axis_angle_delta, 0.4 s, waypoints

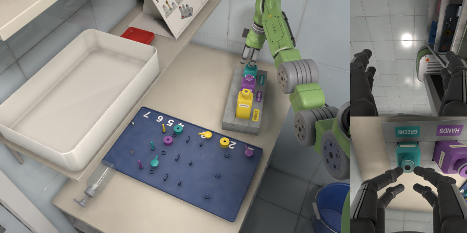R 502 -672 993, 17 5 -98, -25 97 0, 17, tips 18 -17 147, 18 17 147, -18 16 147, -18 -17 146. L 468 359 884, 0 0 -100, 0 -100 0, 126, tips 18 74 147, 18 -74 147, -18 -74 147, -18 74 147. Base. Camera 189 321 1873, 37 -52 -77, -86 -51 -7

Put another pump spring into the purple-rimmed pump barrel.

right position: -0.1 0.1 1.1; gripper: 1.8; thumb: 0.0 0.0 0.0; index: 0.0 0.0 0.0; middle: 0.0 0.0 0.0; ring: 0.0 0.0 0.0
left position: 0.0 0.0 0.0; rotation: -0.70 -0.72 0.01 0.1
base: 0.0 0.0 0.0
